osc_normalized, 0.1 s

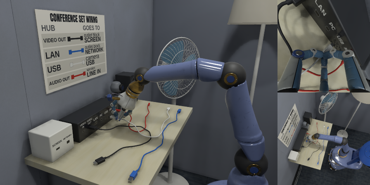R 626 21 41, 54 -3 -84, 32 -92 24, 1, tips 0 -9 133, 5 3 130, -8 6 134. Base. Camera 156 792 441, 40 -87 -30, -91 -42 0

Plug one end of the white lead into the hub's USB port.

[0.015, 0.003, 0.001, 0.018, 0.009, 0.000, 1.00, 0.000, 0.000, 0.000, 0.000, 0.000, 0.000, 0.000, 0.000, 0.000, 0.000, 0.000, 0.000]
